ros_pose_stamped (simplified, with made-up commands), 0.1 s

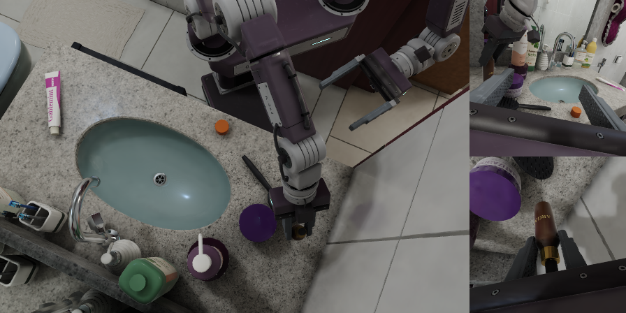R 604 -182 152, 49 -7 -87, 15 99 0, 35. L 382 0 224, 19 -98 -11, -98 -19 -1, 104. Camera 594 -332 1005, -23 9 -97, 35 94 0
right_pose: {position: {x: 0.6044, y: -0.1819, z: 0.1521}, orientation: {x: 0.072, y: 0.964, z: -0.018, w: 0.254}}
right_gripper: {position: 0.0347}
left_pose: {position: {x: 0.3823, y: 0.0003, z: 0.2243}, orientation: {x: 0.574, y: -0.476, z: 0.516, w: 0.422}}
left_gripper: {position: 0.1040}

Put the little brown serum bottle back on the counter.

right_pose: {position: {x: 0.6348, y: -0.2184, z: 0.1469}, orientation: {x: 0.067, y: 0.963, z: -0.019, w: 0.259}}
right_gripper: {position: 0.0239}
left_pose: {position: {x: 0.3784, y: 0.0013, z: 0.2326}, orientation: {x: 0.570, y: -0.478, z: 0.513, w: 0.429}}
